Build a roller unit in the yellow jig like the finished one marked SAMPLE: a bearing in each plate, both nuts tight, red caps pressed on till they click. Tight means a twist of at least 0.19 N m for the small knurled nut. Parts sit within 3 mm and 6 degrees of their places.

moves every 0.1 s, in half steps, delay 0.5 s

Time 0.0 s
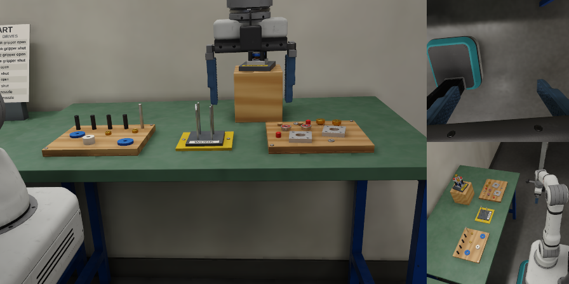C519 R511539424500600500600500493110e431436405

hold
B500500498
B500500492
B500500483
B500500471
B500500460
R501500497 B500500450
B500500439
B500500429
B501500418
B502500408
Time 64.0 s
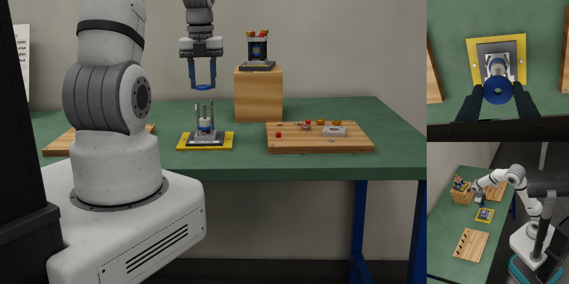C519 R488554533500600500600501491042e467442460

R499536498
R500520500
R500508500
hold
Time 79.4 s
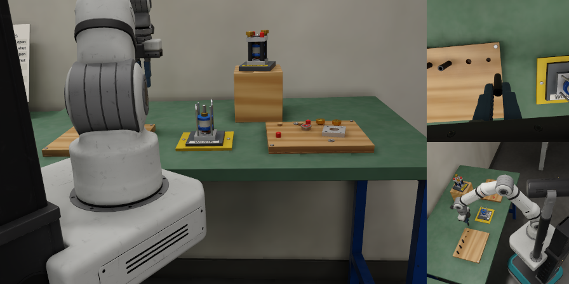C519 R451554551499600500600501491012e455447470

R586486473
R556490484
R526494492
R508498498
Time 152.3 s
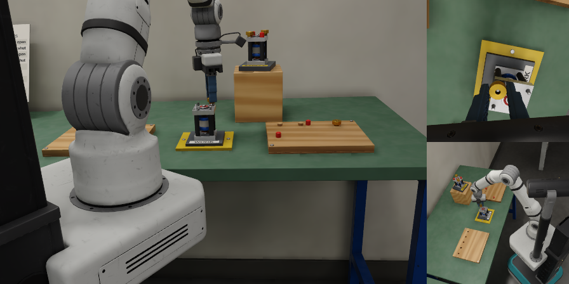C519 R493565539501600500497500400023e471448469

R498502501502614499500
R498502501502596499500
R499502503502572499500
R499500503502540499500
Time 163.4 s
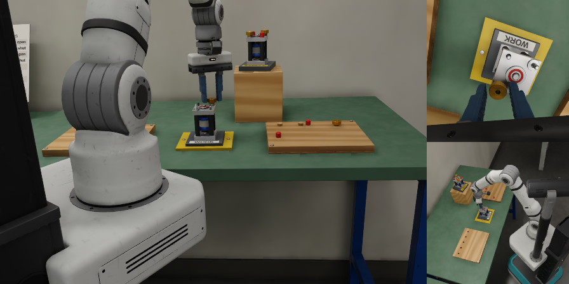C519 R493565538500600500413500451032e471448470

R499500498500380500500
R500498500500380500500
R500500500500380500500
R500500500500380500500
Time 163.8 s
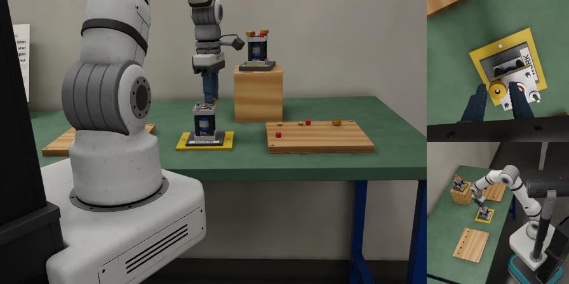C519 R493565539500600499483499402032e471448470

R500500500498380501500
R500498500497380499500
R500500500499380498500
R500500500500380500500
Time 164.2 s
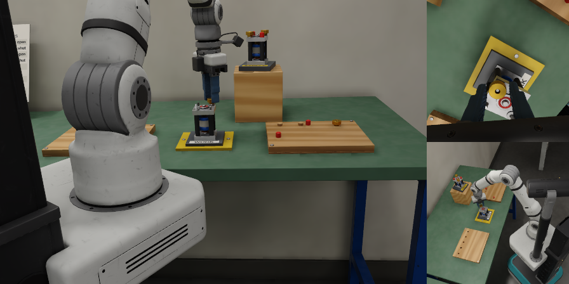C519 R493565539500600500565500424032e471448469

R500500500500380500500
R500500500500380500500
R499498498500380500500
R499498498500382500500
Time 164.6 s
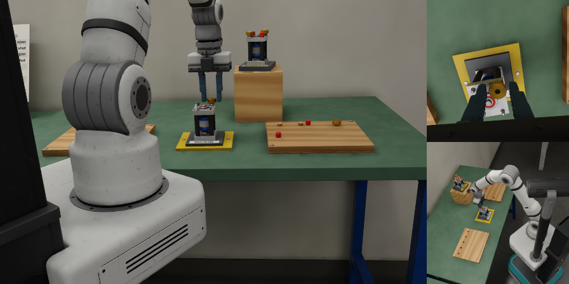C519 R493565539500600500600500492032e471448470

R500500500500382500500
R500500500500380500500
R500500500500380500500
R500500500500380500500
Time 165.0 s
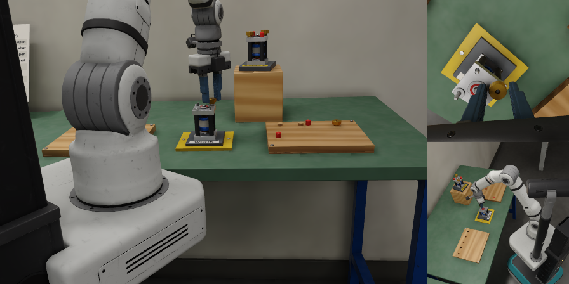C519 R493565539500600500569500572032e471448469

R500500500499384498500
R500500500499402498500
R500498500500426500468
R500498500500460500500
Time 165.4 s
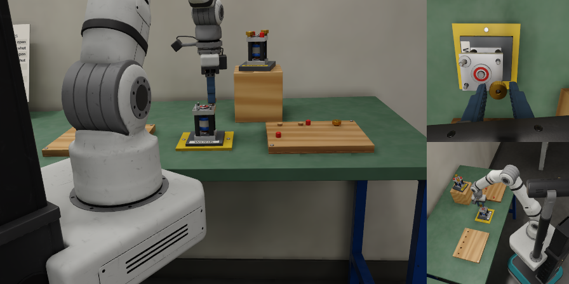C519 R493565539499600500478500598032e471448469

R500500500500486500500
hold
R500500500500506500500
R500500500500528500500
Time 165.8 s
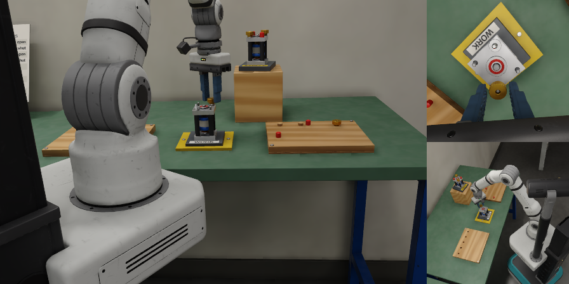C519 R493565539500600500419500559031e471448470

R500500500500556500500
R500500500500586500500
R500500500501606502500
R500500500501616502500
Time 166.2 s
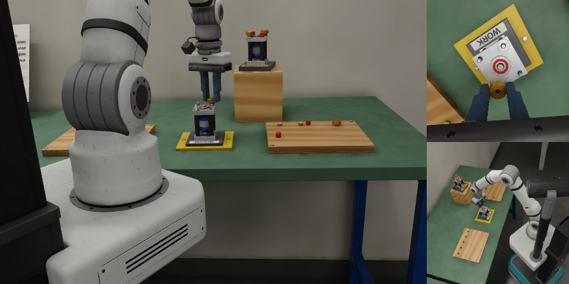C519 R493565539500600500416500554024e471448470

R500500500502620499500
R500500500502620499500
R500500500500620500500
R500500500500620500500
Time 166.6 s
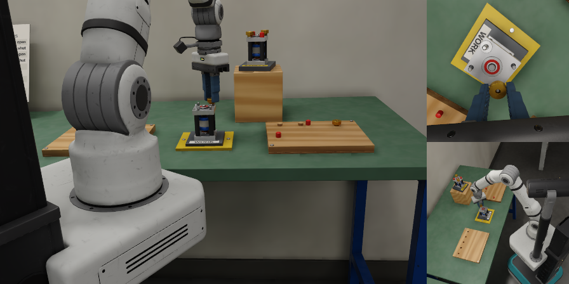C519 R493565539500600500460500592024e471448470

R500500500502620499500
R500500500502618499500
R500500500502618499500
R500500500502620499500
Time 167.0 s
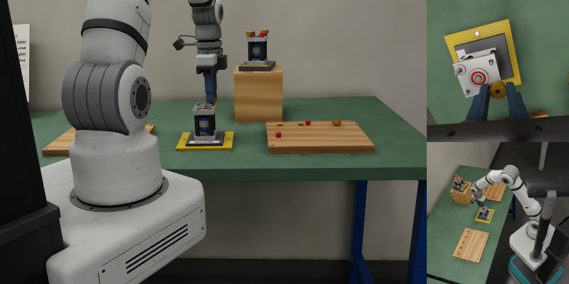C519 R493565539500600500535500594024e471448470

R500500500502620499500
R500500500502620499500
R500500500500620500500
R500500500500620500500
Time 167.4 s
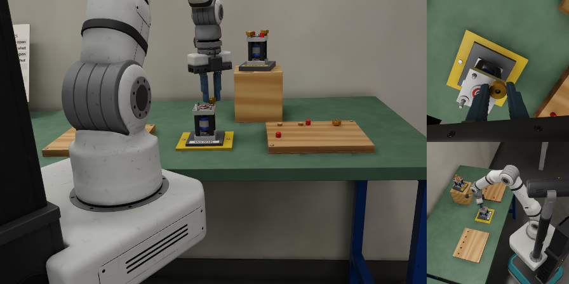C519 R493565539500600500598500522024e471448470

R500500500500620500500
R499500498500620500500
R499500498502618499500
R499500498502618499500
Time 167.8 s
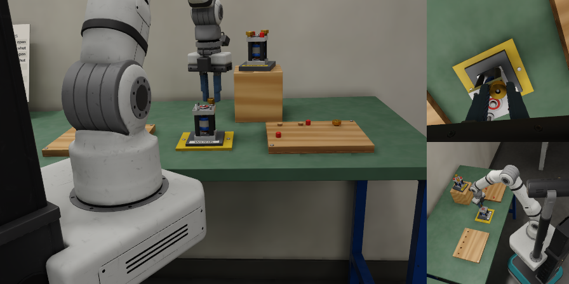C519 R493565539500600500585500447024e471448470

R499500498500620500500
R499500498500620500500
R499502498500620500500
R499502498500620500500
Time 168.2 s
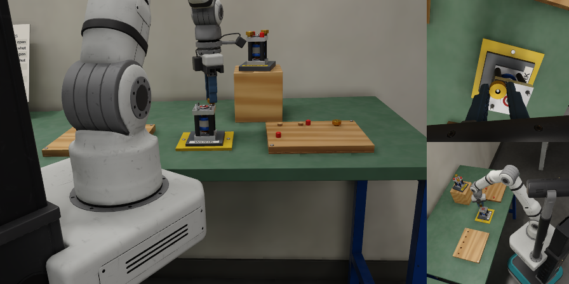C519 R493565539500600500513499401024e471448470

R499502498502616499500
R500502500502598499500
R500500500500574500500
R500500500500540500500
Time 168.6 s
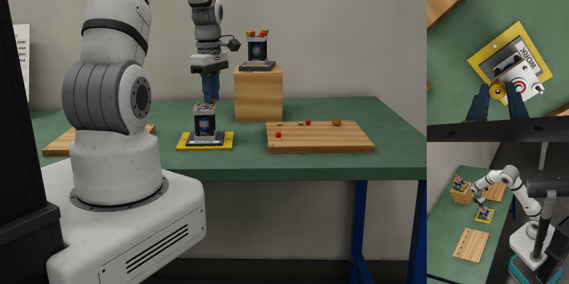C519 R493565539500600499432500426024e471448470

R500500500500514500500
hold
hold
R499500498500500500514
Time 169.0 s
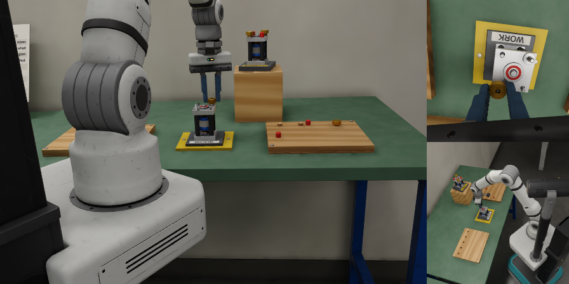C519 R493565539500600499400500500024e471448470

R499500498500500500508
hold
R500500500
R501500502500494500500
R500500500500472500500
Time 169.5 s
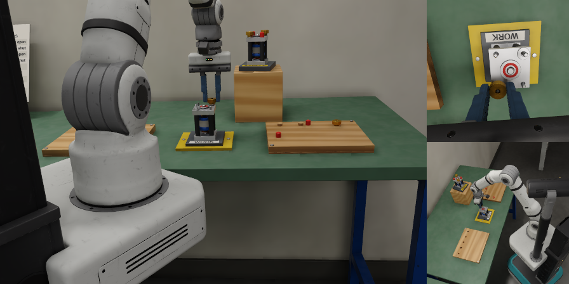C519 R493565539500600499400500507024e471448470

R500500500500446500500
R500500500500416500500
R500500500500392500500
R500500500500382500500
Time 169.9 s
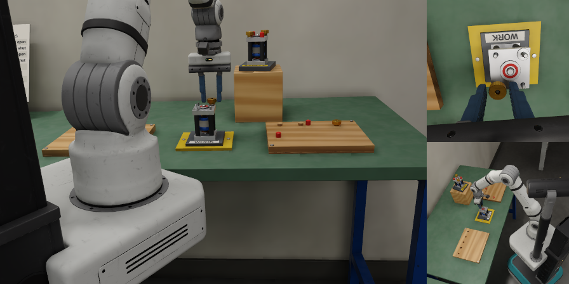C519 R493565539500600499400500506032e471448470

R500498500500380500500
R500498500500380500500
R500500500500380500500
R500500500500382500500
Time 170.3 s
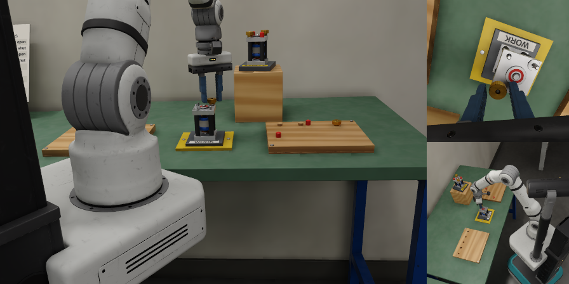C519 R493565539500600499414500450032e471448470

R500500500498382501500
R502500499497380499500
R500500500500380500500
R499500498500380500500
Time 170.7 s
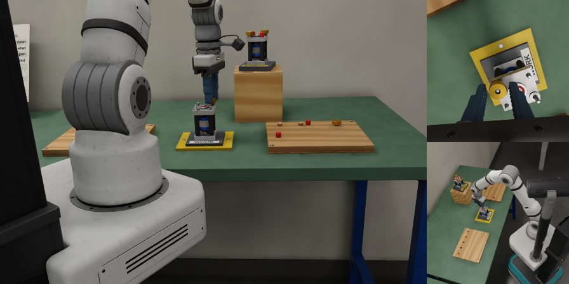C519 R493565539500600500473500404032e471448470

R499498498500380500500
R500498500500382500500
R500500500500382500500
R500500500500380500500
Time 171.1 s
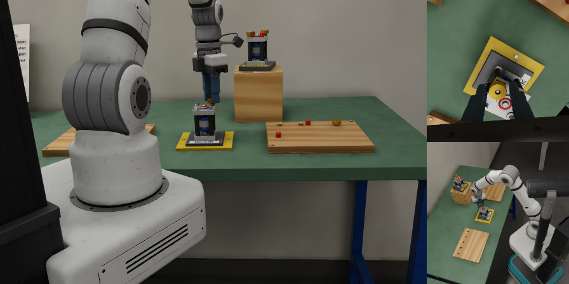C519 R493565539501600500557499418032e471448470

R500500500499380498500
R500500500499380498500
R500500500500380500500
R500498500498382501500
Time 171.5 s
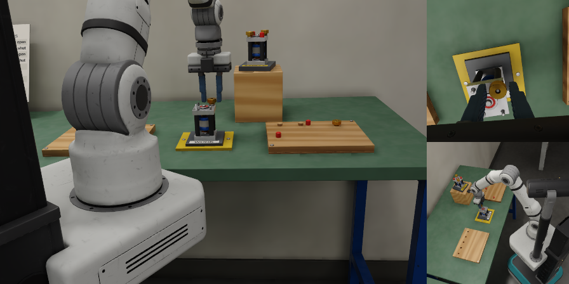C519 R493565539500600501600500503032e471448469

R500498500500382500500
R500500500500380500500
R499500498500380500500
R500500500500380500500
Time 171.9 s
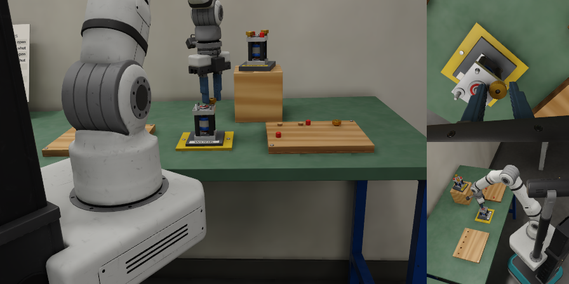C519 R493565539500600501561500579032e471448469

R500500500500384500500
R500500500500402500500
R500500500500428500468
R500500500500460500500
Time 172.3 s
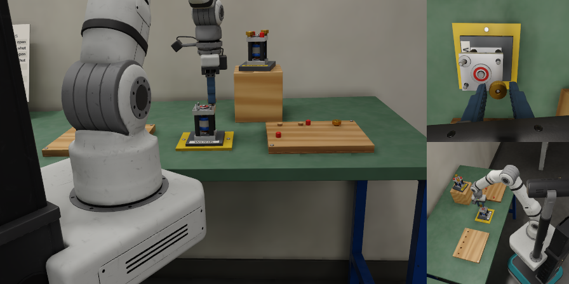C519 R493565539499600500477500597032e471448470

hold
R500500500500498500500
R500500500500504500500
R500500500500528500500
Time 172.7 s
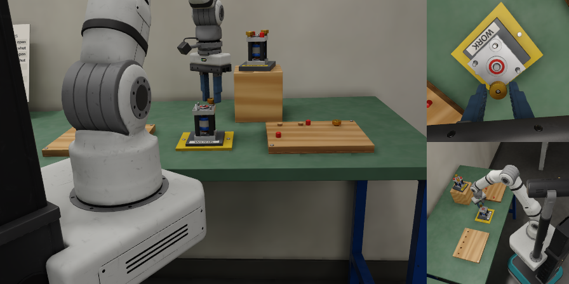C519 R493565539499600500422500563032e471448470

R500500500500556500500
R500500500500586500500
R500500500500608500500
R500500500500616500500
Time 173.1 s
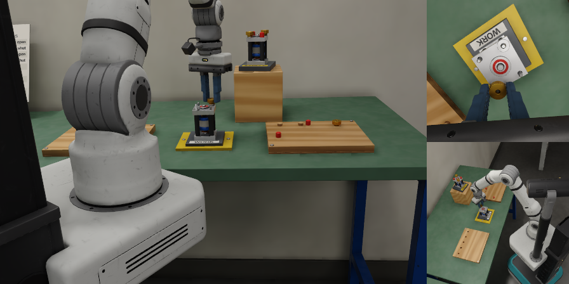C519 R493565539500600500416500554024e471448470

R500500500500618500500
R500500500502620499500
R500500500502620499500
R500500500500620500500
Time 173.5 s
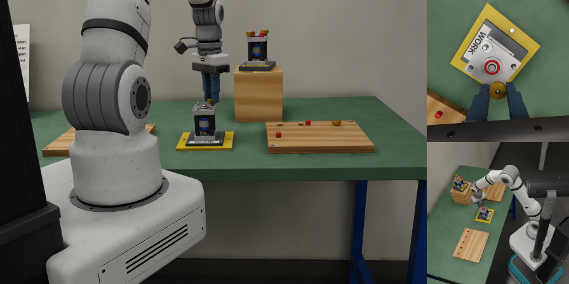C519 R493565539499600500460500592024e471448470

R500500500500620500500
R500500500502620499500
R500500500502618499500
R500500500500618500500
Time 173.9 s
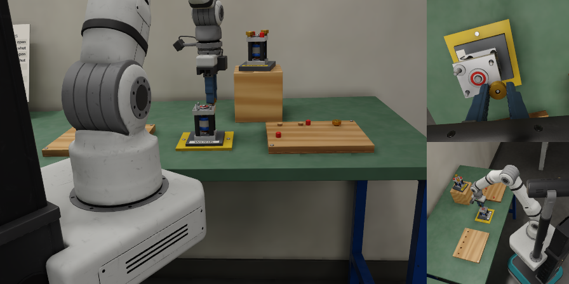C519 R493565539500600500535500594024e471448470

R500500500500620500500
R500500500500620500500
R500500500500620500500
R500500500500620500500
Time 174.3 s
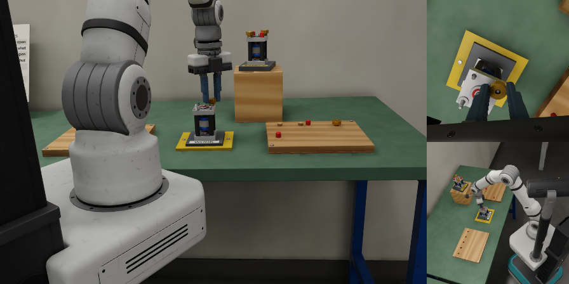C519 R493565539500600500598500522024e471448470

R500500500502620499500
R500500500502620499500
R499500498500618500500
R499500498500618500500
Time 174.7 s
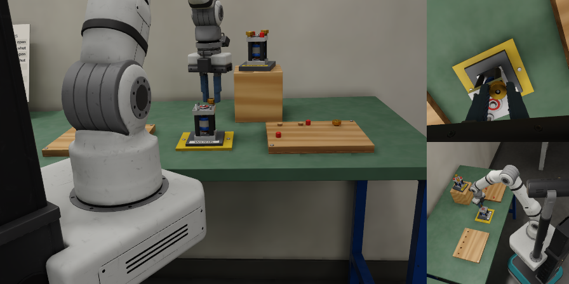C519 R493565539500600500579500439024e471448470

R499500498500620500500
R499500498500620500500
R499500498500620500500
R499500498500620500500
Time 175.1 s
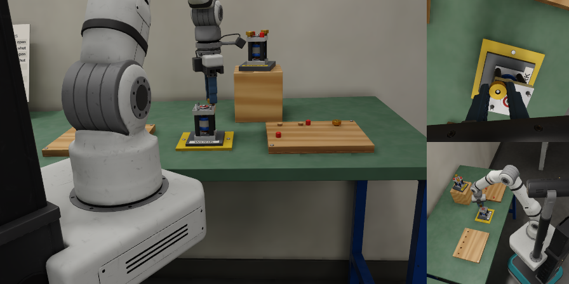C519 R493565539500600500503500400024e471448470

R499500498502616499500
R500500500502598499500
R500500500500574500500
R499500498500540500500
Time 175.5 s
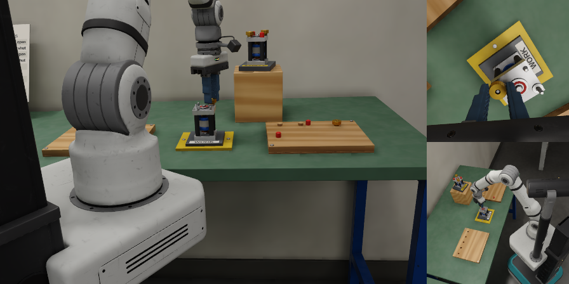C519 R493565539500600499425499434024e471448470

R499500498500514500500
hold
hold
R499500498500500500515
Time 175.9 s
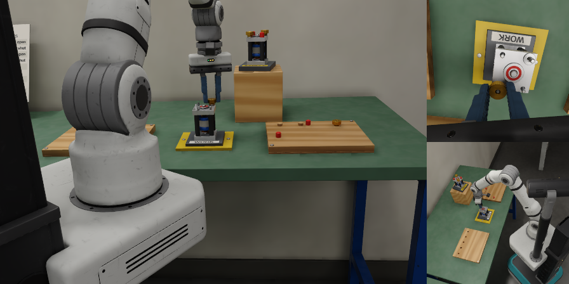C519 R493565539500600500400500495024e471448470

R500500500500500500508
hold
hold
hold
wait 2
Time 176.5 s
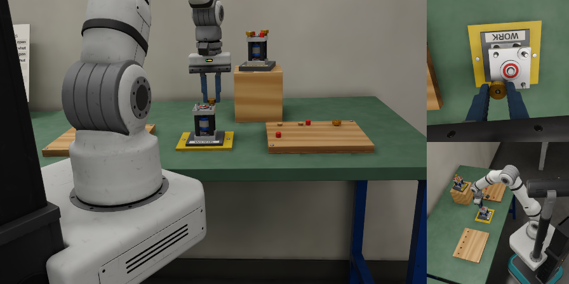C519 R493565539500600500400500507024e471448470

hold
R499498498500494500500
R499498498500472500500
R500500500500446500500
R500500500500416500500
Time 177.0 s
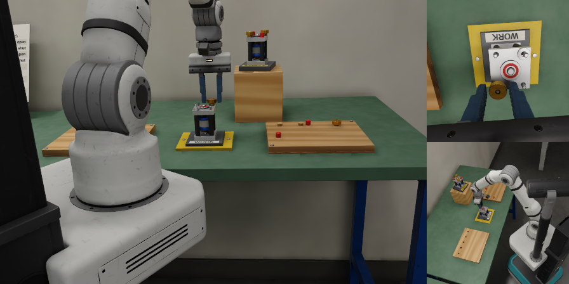C519 R493566539500600500400500507032e471448470

R500500500500394500500
R500500500500384500500
R500500500500380500500
R500500500500380500500
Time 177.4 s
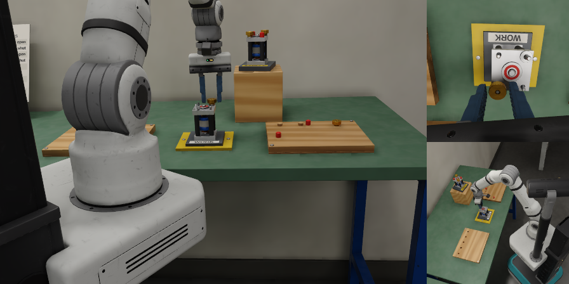C519 R493565538500600500400500493032e471448470

R500498500500382500500
R500498500500382500500
R500500500499380498500
R502500499499380498500
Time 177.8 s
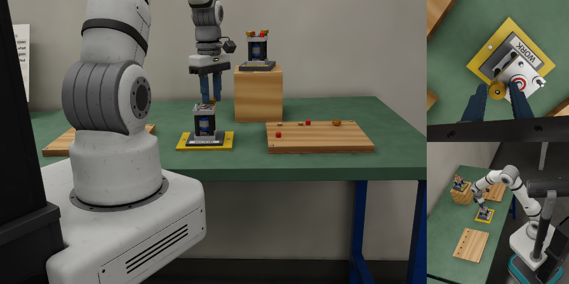C519 R493566539500600500443500418032e471448470

R500500500498382501500
R500500500498382501500
R500500500500380500500
R499498498500380500500
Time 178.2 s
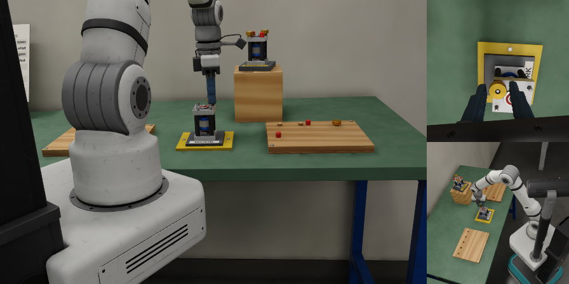C519 R493565539500600500516500401032e471448470

R499498498500382500500
R500500500500382500500
R500500500500382500500
R500500500499382498500
